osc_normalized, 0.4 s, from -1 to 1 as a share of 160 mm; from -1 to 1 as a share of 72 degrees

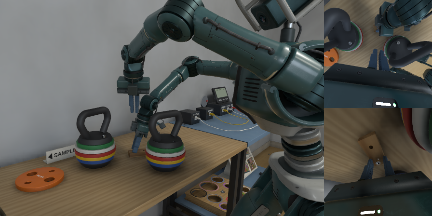R 526 -206 33, 28 9 -96, -31 95 0, 29. L 502 -95 231, 4 -30 -95, -99 -11 0, 7. Base. Camera 304 751 412, 11 -97 -20, -99 -12 3

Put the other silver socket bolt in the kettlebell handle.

[0.000, 0.000, 0.000, 0.000, 0.000, 0.000, 1.00, 0.000, 0.000, 0.000, 0.000, 0.000, 0.000, 0.85, 0.000, 0.000, 0.000]
